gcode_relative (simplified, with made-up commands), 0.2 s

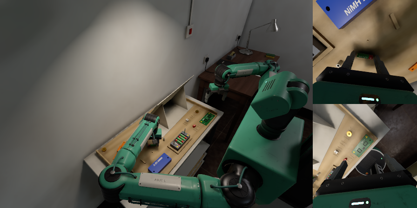R 355 -330 196, 1 0 -100, -69 -73 -1, 110. L 534 117 40, 0 0 -100, 77 64 0, 57. Camera 137 567 882, 47 -59 -65, -79 -62 -1

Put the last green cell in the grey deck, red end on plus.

T2 G91 G1 X0.4 Y0.1 Z-2.9
